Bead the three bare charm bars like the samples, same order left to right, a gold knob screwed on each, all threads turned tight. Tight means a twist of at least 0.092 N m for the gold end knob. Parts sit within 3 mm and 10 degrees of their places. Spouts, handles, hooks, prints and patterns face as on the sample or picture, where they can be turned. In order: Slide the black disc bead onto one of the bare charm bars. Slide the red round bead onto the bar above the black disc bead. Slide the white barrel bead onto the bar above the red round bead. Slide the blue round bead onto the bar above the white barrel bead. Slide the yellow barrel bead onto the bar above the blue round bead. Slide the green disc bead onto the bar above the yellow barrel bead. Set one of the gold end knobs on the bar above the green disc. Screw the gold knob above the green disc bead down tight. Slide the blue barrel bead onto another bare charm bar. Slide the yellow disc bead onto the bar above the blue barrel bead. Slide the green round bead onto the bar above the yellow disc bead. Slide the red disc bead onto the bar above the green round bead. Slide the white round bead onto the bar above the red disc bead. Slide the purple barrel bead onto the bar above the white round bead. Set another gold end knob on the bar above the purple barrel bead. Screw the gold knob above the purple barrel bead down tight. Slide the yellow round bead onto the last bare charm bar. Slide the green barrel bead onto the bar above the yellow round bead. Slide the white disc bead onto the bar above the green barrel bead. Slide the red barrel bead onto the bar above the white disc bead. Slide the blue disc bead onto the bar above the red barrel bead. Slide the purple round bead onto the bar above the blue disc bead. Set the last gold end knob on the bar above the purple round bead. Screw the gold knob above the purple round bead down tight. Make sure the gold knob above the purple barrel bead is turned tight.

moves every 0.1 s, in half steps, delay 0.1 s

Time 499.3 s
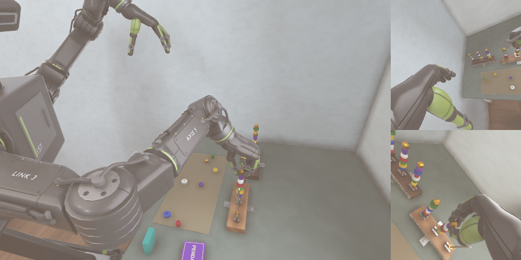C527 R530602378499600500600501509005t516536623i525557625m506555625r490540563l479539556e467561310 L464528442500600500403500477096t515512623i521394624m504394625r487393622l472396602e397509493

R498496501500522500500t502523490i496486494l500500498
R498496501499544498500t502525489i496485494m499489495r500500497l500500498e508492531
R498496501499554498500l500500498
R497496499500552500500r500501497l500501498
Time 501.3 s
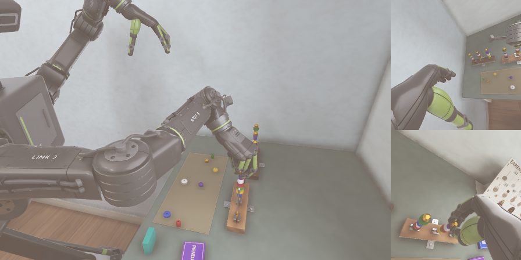C527 R530602379499600500584501445003t511537623i524554625m505556625r490543556l478542551e470559326 L464528442500600500403500477096t515512623i521394624m504394625r487393622l472396602e397509493

hold
R499494496500496500500t506518493i498491496m500491495
R499494496500492500500t503506498i500497499m500497499
R499494496500486500500t501499500i500501500m500501500
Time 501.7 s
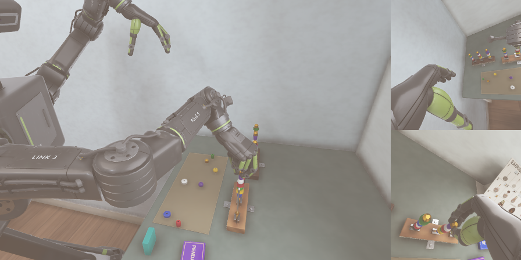C527 R530602379499600500585501448004t509536623i525554625m505555625r490543556l478542551e470559325 L464528442500600500403500477096t515512623i521394624m504394625r487393622l472396602e397509493

R499494496500476500500t501497500i500504500m500504500
R499496498501454502500t501496500i500505500m500505500
R497498499501434502500t503493500i500509500m501508500r500500503l500498504
R497500499500426500500t505493501i499508501r500499504l500499503
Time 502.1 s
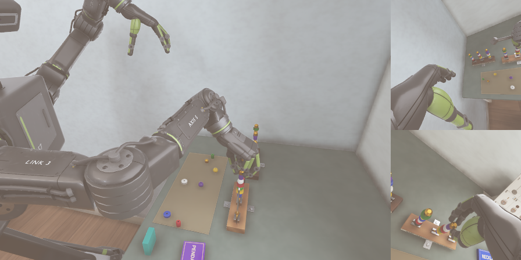C527 R531602379499600500597501478015t511531623i525560625m505561625r490543556l478541552e469559317 L464528442500600500403500477096t515512623i521394624m504394625r487393622l472396602e397509493

R497500499500424500500t504497501i499505500r500498507l501498506
R497500499501422502500t502500501i499501500r500499504e485506448
R497498499503428501500m501500500r500501504l500500503
R497498499502456499500r500500502l500500502
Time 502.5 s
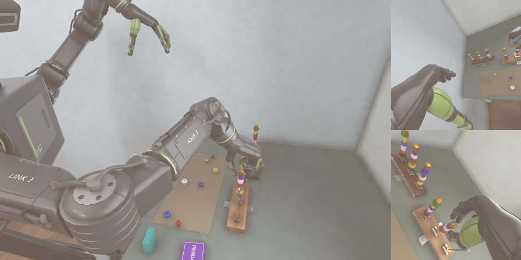C527 R531602379499600500594501533023t514528624i524565625m506565625r490541563l478539557e466561306 L464528442500600500403500477096t515512623i521394624m504394625r487393622l472396602e397509493

Rr500500502
hold
Rr500499501l501500501
Rt501506500i500496500m500496500r500499502
Rr500499501
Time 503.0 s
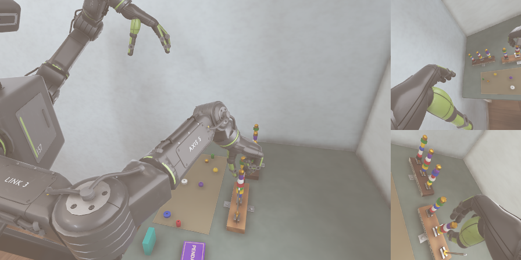C527 R530602379499600500592501540022t514528624i524565625m506565625r490541565l479539559e466561305 L464528442500600500403500477096t515512623i521394624m504394625r487393622l472396602e397509493

Rt500505500i500495500m500496500
Rt500505500i500495500m500496500
Rt500500499i500495500m500496500
Rt500499500i500497500m500496501
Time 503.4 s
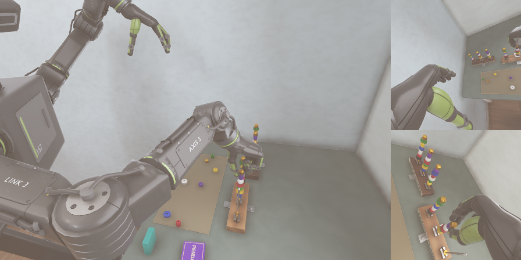C527 R530602378499600500592501539011t515534625i524559626m506559625r490540566l479539559e466561305 L464528442500600500403500477096t515512623i521394624m504394625r487393622l472396602e397509493

Rt500501499i500499499m500501500
Rt501513497i499495498m500497498r500500499l500500499
Rt502523492i498490496m499492495r500500497l500500497
Rt503529488i497486495m499488494
Rt503524490i497487495m499489495r500500497l501501497
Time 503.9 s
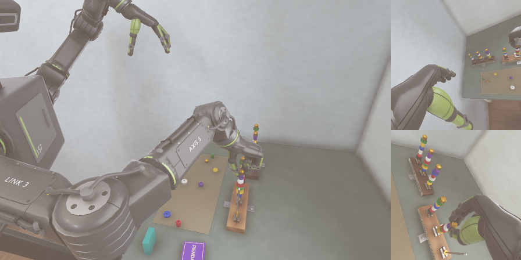C527 R530602379499600500592501539007t514536624i524557625m506558624r490540564l479539558e466561305 L464528442500600500403500477096t515512623i521394624m504394625r487393622l472396602e397509493

Rt503519493i498490496m500491496r500500497l501501498
R500496500500504500500t504522491i498489495m499490495l501501498
R499496498499522498500t505525489i498488495m499489495r500500497l500500498
R497496499499544498500t504523491i498490496m499491496l500500498
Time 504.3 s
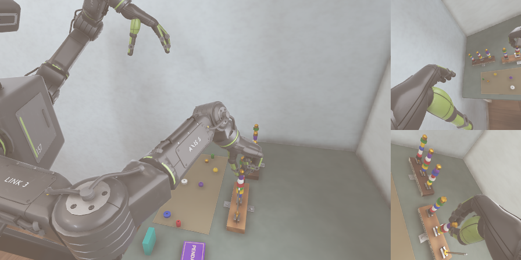C527 R530602379499600500593501536006t514536624i524556625m506557624r490540561l479540555e466561306 L464528442500600500403500477096t515512623i521394624m504394625r487393622l472396602e397509493

R498496501500554500500t505525489i497488495m500490495r500501497l500500498
R500494500500552500500t505526489m500490495l500501498e511486534
R500494500499534498500r500501498
Rr500501498l500501499
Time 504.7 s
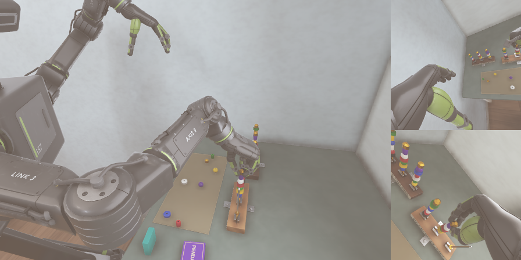C527 R530602379499600500600501502004t511537623i525556625m505556624r490541558l478541552e468560311 L464528442500600500403500477096t515512623i521394624m504394625r487393622l472396602e397509493

Rl500501499
hold
R499494498500504500500r499502499
R500496500500516500500
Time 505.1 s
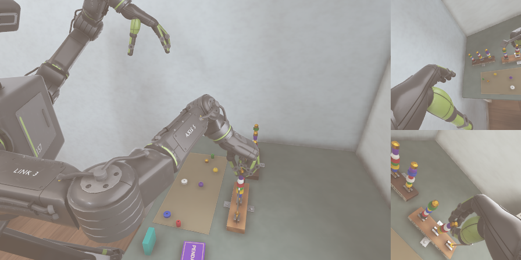C527 R530602379499600500600501498004t510537623i525556625m505556624r490542556l478542551e468559312 L464528442500600500403500477096t515512623i521394624m504394625r487393622l472396602e397509493

R500496500500528500500
R500494500500522500500
Rt510525489
hold
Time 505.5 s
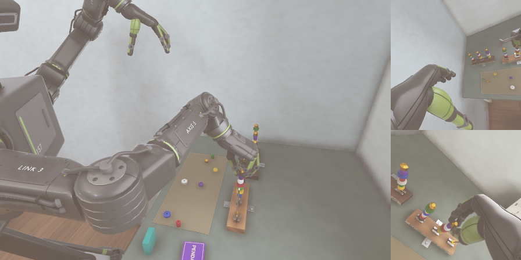C527 R530602379499600500599501484004t510537623i524556625m505556624r490543556l478542551e469559315 L464528442500600500403500477096t515512623i521394624m504394625r487393622l472396602e397509493

hold
R497496499499516498500
R498496501499530498500
R498494501500524500500
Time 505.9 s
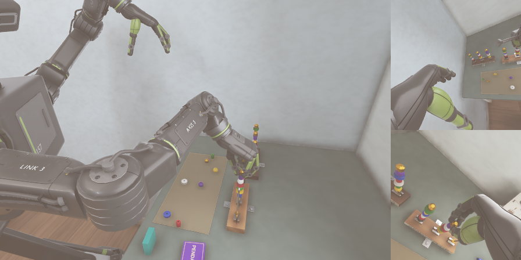C527 R530602379499600500597500474004t511538623i524555625m505557624r490543556l478542551e469559318 L464528442500600500403500477096t515512623i521394624m504394625r487393622l472396602e397509493

hold
hold
hold
hold
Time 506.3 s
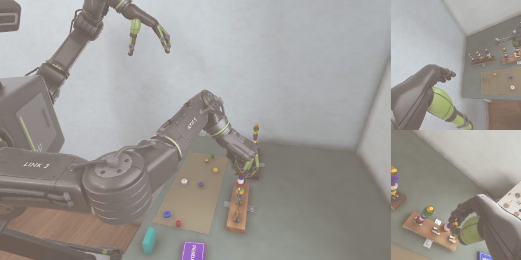C527 R530602379499600500595501470004t511538623i524555624m505557624r490543556l478542551e469559319 L464528442500600500403500477096t515512623i521394624m504394625r487393622l472396602e397509493

hold
R499490498
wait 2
R498492501499508498500
R498492501499514498500
R498490501500512500500
